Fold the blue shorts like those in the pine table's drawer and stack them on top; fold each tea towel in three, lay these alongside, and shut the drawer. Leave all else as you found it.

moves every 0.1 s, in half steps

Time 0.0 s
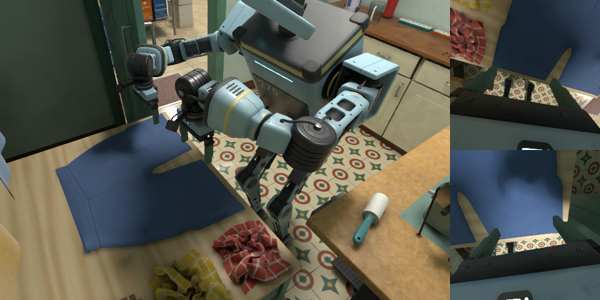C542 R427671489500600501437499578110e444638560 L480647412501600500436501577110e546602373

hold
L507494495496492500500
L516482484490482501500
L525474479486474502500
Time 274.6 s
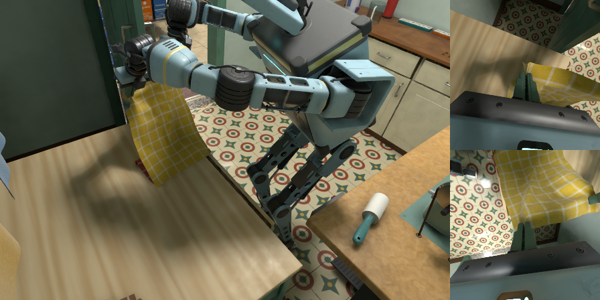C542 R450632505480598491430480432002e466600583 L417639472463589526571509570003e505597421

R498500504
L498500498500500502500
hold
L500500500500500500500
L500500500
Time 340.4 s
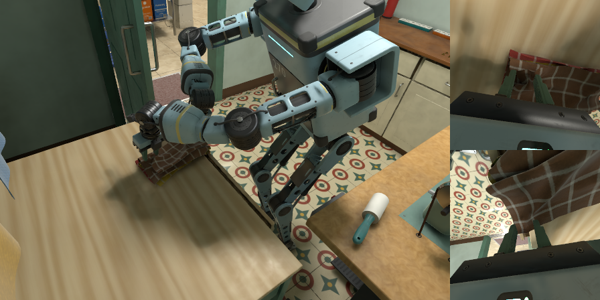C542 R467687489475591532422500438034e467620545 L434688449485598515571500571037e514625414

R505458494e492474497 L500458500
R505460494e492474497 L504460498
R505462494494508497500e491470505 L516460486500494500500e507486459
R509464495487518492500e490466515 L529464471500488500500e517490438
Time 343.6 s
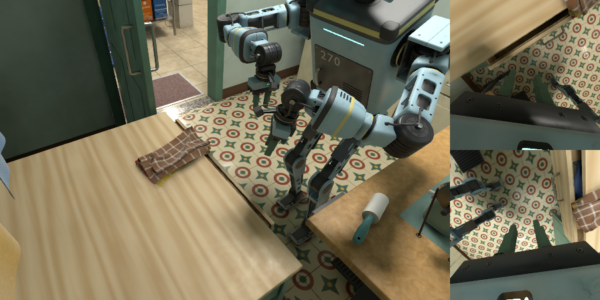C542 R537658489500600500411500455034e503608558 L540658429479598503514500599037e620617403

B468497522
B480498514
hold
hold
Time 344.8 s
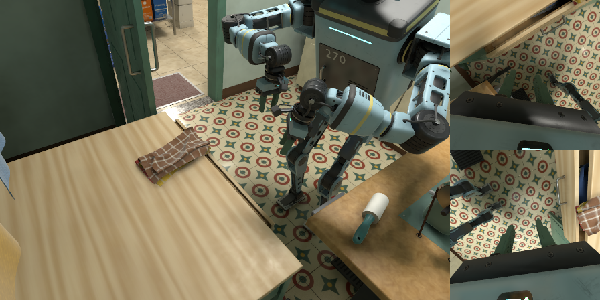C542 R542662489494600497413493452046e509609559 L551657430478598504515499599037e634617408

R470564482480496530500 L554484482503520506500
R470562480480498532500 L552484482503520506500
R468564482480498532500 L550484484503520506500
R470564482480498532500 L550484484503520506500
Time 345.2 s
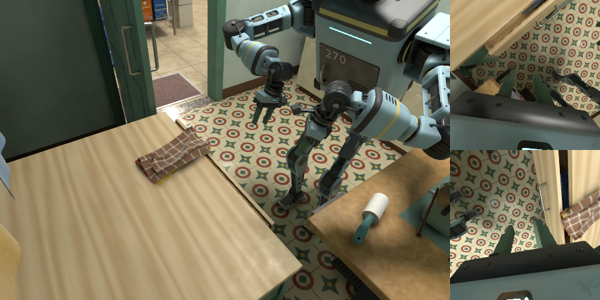C542 R535676485471594482418466453046e510615560 L562654426474596510529498596037e648617403

R470562482480498532500 L552484484503520506500
R470560482480498532500 L552484484503520506500
R470560482480496532500e512534499 L552484484503520506500
R470560482480498530500e514536498 L550486484503520506500
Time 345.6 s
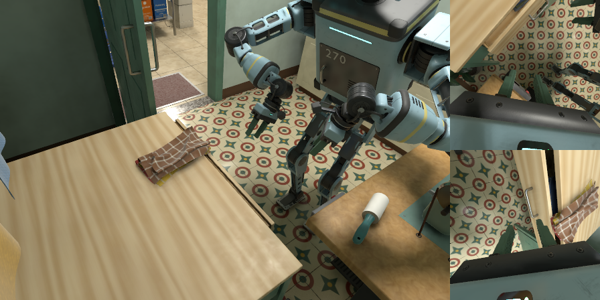C542 R529687482454584471428445457046e513623560 L572651423471595515541498591037e661616400

R470560482478498530500e519542496 L552486482503520506500
R470562482480498532500e523546495 L552484482505520507500
R470560482480498532500e527546491 L552484484505520507500
R470558482480498532500e529546489 L550484484503518506500
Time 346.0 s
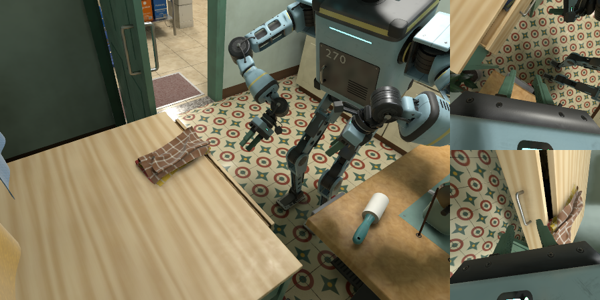C542 R523700478437566459444425466046e518632559 L584647420469592523555498584037e675613399

R472558485480498532500e534548486 L552484484503518506500
R472558485480498532500e538552482 L552484484503520506500
R474556485480498532500e543552479 L552484482503520506500
R474558485480498532500e551554476 L552486484503520506500
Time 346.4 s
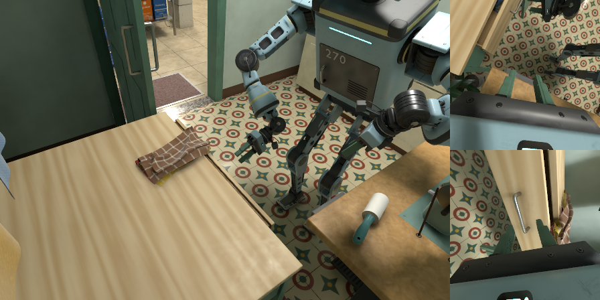C542 R516714475424540449467408479046e526643555 L596644416468590530567499574037e687609400

R474556485480498532500e560554471 L552484484503520506500
R475554487483498528500e566550469 L550484486503518506500
R485532492490498517500 L531492490502512502500
R494510497
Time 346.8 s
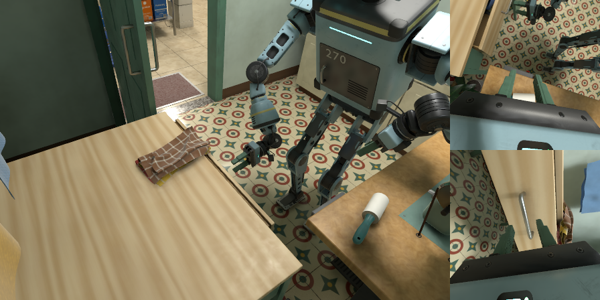C542 R512723472420521444483402488046e537653550 L605641413469588535575500566037e697605402

hold
R498500502500502500500
R498500500
hold
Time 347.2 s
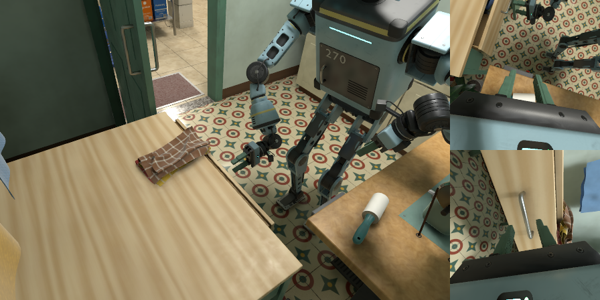C542 R512723472420521444483402488046e538653549 L604641413469588535575500566037e697605402

R500500500
R496500500
R483502490
R470506480
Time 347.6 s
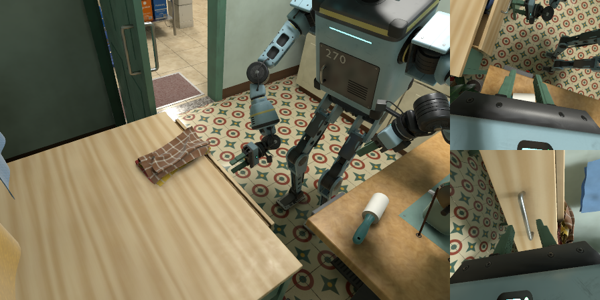C542 R511723471419521445483402488046e538653549 L604641413469588535575500566037e697605402

R465508476
R463508476
R463508476
R466506478
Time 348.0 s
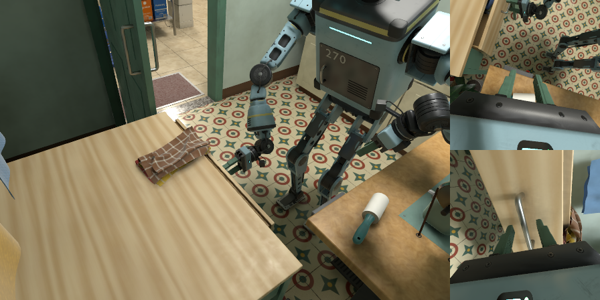C542 R502725465419521445483402488046e541654545 L604641413469588535575500566037e697605402

R480504486
hold
hold
hold
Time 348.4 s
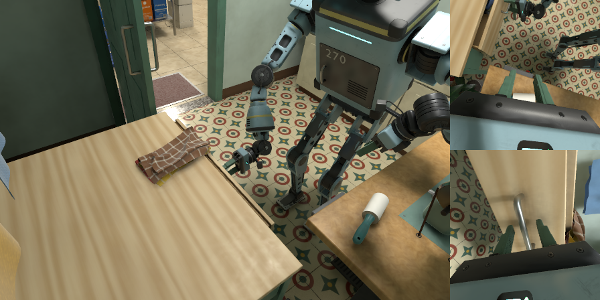C542 R500725464419521444483402488046e543654543 L604641413469588535575500566037e697605402

R500500502500500500460
R500500500500500500460
R500500500500500500460
R500500500500500500472
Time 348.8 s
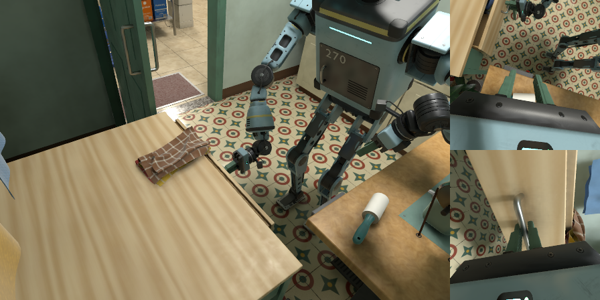C542 R500725464419521444483402488013e543654543 L604641413469588535575500566037e697605402

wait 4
R504500502
R507500505
R513500510
R519500512 L502498502
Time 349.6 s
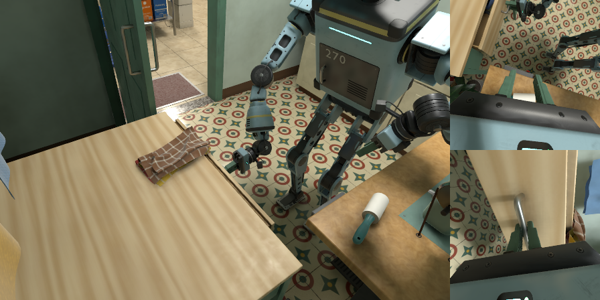C542 R500725464420521444483402488012e542654543 L604641413469588535575500566037e697605402

R522498515
R524498515498500500500
R532500520
R547500530
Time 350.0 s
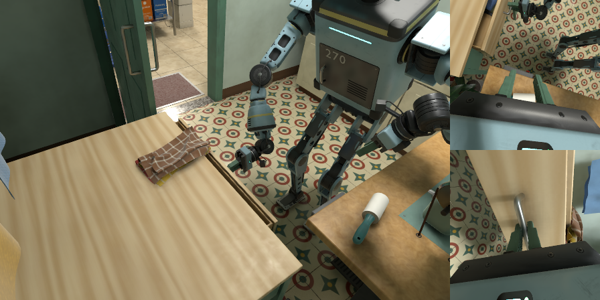C542 R504725467419521444483402488012e541654546 L604641413469588535575500566037e697605402

R558500539
R564500542
R562500541
R564500542
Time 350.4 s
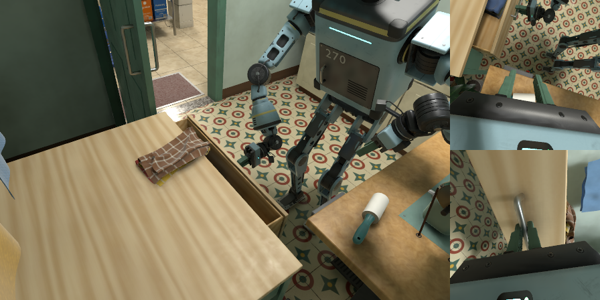C542 R513725473419521444483402488012e540656552 L604641413469588535575500566037e697605402

R564500542
R564500542
R564500542
R564500542
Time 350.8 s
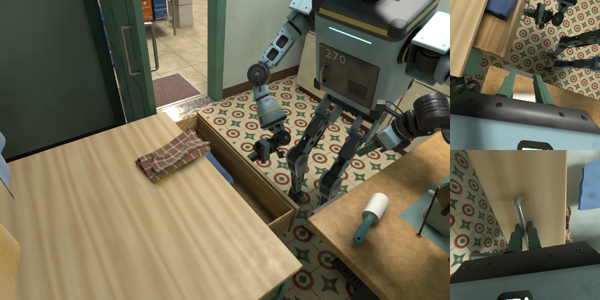C542 R526725482419521444483402488012e541658557 L604641413469588535575500566037e697605402

R564500542
R564500542
R564500542
R564500542
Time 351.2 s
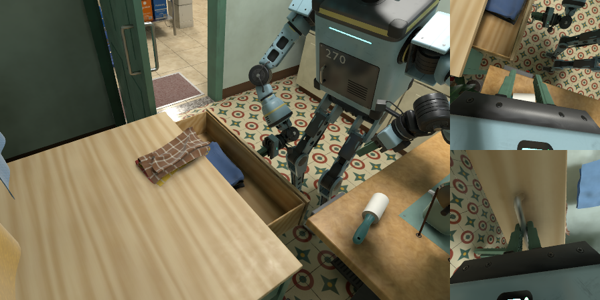C542 R535725489419521444483402488012e543661562 L604641413469588535575500566037e697605402

R565500544
R565500544
R565500544
R564500542
